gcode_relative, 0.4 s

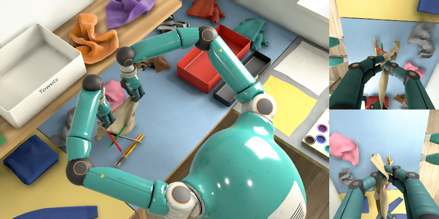R 531 -24 244, -3 0 -100, -100 1 3, 0, tips 0 -5 143, 12 6 145, -12 6 145. L 536 137 246, -2 -1 -100, 100 0 -2, 0, tips 0 5 143, 12 -8 145, -12 -8 145. Base. Camera -263 638 1614, 39 -41 -82, -76 -65 -4

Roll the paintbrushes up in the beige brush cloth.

T2 G91 G1 X0.0 Y0.0 Z0.0 A0.0 B0.0 C0.0 S0.1
M100 (base) 0.0 -49.0 0.0
